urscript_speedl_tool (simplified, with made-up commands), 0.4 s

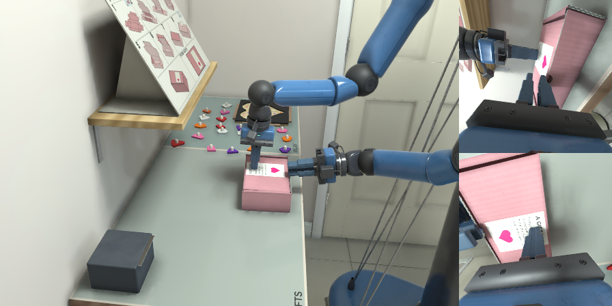R 79 622 1113, -5 100 0, -100 -5 8, 0. L 187 617 1077, -99 15 7, 15 99 -1, 14. Base. Camera 704, 0 47 88, 100 -1 0

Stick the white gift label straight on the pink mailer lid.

right: speedl(in_tool([-0.001, -0.059, 0.014, 0.01, 0.00, 0.00]), a=5)
right: rq_move(255)
left: speedl(in_tool([-0.118, -0.028, 0.003, -0.06, -0.11, 0.01]), a=5)
left: rq_move(216)
set_base([0.000, 0.000, 0.000])
